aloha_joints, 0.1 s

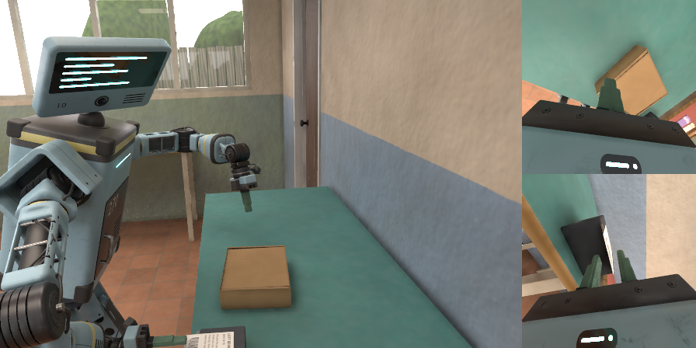R joints 53 72 -120 119 -79 -92 46, 305 -370 74, 100 -1 1, -1 1 100, 29. L joints 99 52 -88 104 -92 71 -98, 498 218 179, 13 -26 -96, 49 -82 29, 0. Torso joints 482. Base. Camera 433 -1147 693, 8 96 -27, 99 -9 -3
[1.727, 0.909, -1.544, 1.822, -1.607, 1.235, -1.708, 0.00, 0.917, 1.261, -2.101, 2.080, -1.374, -1.600, 0.796, 0.27, 0.482, 0.000, 0.000, 0.000]

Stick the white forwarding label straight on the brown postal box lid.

[1.726, 0.909, -1.543, 1.821, -1.607, 1.235, -1.708, 0.00, 0.919, 1.262, -2.098, 2.083, -1.372, -1.596, 0.793, 0.23, 0.482, 0.000, 0.000, 0.000]
